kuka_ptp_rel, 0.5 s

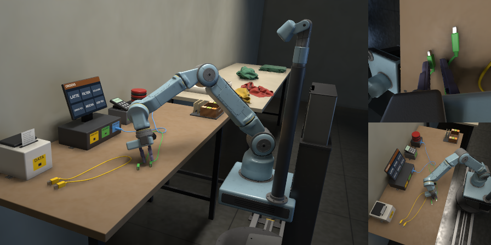R joints -23 39 22 87 -11 79 -98, 437 378 30, -40 20 -89, 86 41 -30, 19. Torso joints 343. Base. Camera -114 1459 583, 34 -89 -31, -93 -38 6

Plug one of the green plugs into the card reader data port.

PTP_REL {A1 0.33, A2 -0.93, A3 0.26, A4 3.06, A5 1.25, A6 -2.54, A7 0.45}
